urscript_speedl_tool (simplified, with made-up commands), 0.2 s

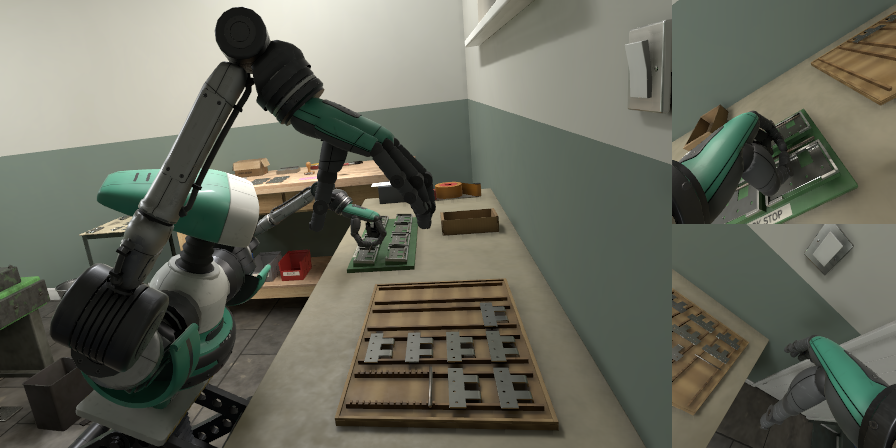R 20 130 520, -1 100 0, 99 1 -17, 96, tips 15 -12 123, 21 106 124, 4 106 125, -13 107 122, -28 104 102. L 52 410 1287, 11 97 -21, -97 15 20, 0, tips 18 -38 106, 19 -53 108, 7 -44 64, -10 -43 58, -21 -41 52. Base. Camera 1304, -3 25 97, 99 13 0

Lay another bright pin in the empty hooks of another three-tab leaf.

right: speedl(in_tool([0.000, 0.000, 0.000, 0.00, 0.00, 0.00]), a=5)
right: rq_move(0)
right: set_thumb([0.000, 0.000, 0.000])
right: set_index([0.000, 0.000, 0.000])
right: set_middle([0.000, 0.000, 0.000])
right: set_ring([0.000, 0.000, 0.000])
right: set_little([0.000, 0.000, 0.000])
left: speedl(in_tool([-0.007, 0.029, 0.018, 0.01, 0.00, -0.04]), a=5)
left: rq_move(255)
left: set_thumb([0.000, 0.000, 0.000])
left: set_index([0.000, 0.000, 0.000])
left: set_middle([0.000, 0.000, 0.000])
left: set_ring([0.000, 0.000, 0.000])
left: set_little([0.000, 0.000, 0.000])
set_base([0.000, 0.000, 0.00])
